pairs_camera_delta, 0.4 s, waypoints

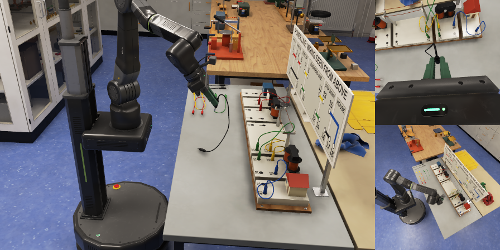R 101 -89 1312, 58 70 42, -7 56 -83, 11. Base. Camera 854, 2 -87 -49

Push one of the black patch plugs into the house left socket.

position x=+97 y=+113 z=-47 rotation rx=-2.2 ry=+1.3 rz=-2.0 grip=-11 | base forward=+0 left=+0 turn_left=+0.0
